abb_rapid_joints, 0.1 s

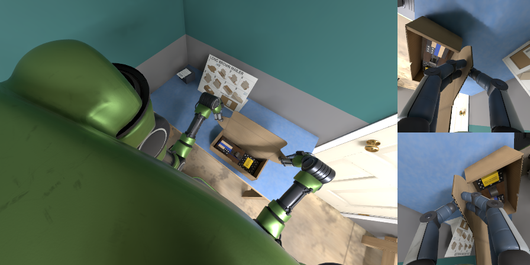R joints 5 -2 115 4 -71 -153, 528 -202 1049, 11 34 -93, -91 40 4, 0, tips 0 -9 144, 12 3 145, -12 10 146. L joints 8 -2 115 5 -72 -155, 522 224 1049, 11 -34 -93, 91 42 -4, 0, tips 0 9 144, 12 -3 144, -12 -9 146. Torso joints 794. Base. Camera 81 39 1778, 33 28 -90, 64 -77 0
T_ROB_R: MoveAbsJ [4.7,-1.6,114.9,3.6,-71.1,-152.8], vmax, fine, tool0;
T_ROB_R: g_MoveTo 0.0;
T_ROB_R: Set_thumb [0.0,-9.0,143.9];
T_ROB_R: Set_index [11.5,3.1,144.8];
T_ROB_R: Set_middle [-11.5,9.8,146.4];
T_ROB_L: MoveAbsJ [8.1,-1.9,115.4,5.4,-71.6,-155.2], vmax, fine, tool0;
T_ROB_L: g_MoveTo 0.0;
T_ROB_L: Set_thumb [0.0,9.4,143.8];
T_ROB_L: Set_index [11.5,-2.8,144.3];
T_ROB_L: Set_middle [-11.5,-9.4,146.4];
Set_torso [793.9];
Set_base [0.0,0.0,0.0];

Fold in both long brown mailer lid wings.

T_ROB_R: MoveAbsJ [4.8,-1.5,115.2,3.5,-71.3,-152.7], vmax, fine, tool0;
T_ROB_R: Set_thumb [0.0,7.6,135.0];
T_ROB_R: Set_index [11.5,-8.2,139.1];
T_ROB_R: Set_middle [-11.5,-7.4,137.7];
T_ROB_L: MoveAbsJ [8.1,-1.9,115.4,5.3,-71.6,-155.1], vmax, fine, tool0;
T_ROB_L: Set_thumb [0.0,-7.3,134.8];
T_ROB_L: Set_index [11.5,7.4,139.3];
T_ROB_L: Set_middle [-11.5,7.6,138.8];
Set_base [0.0,0.2,0.0];
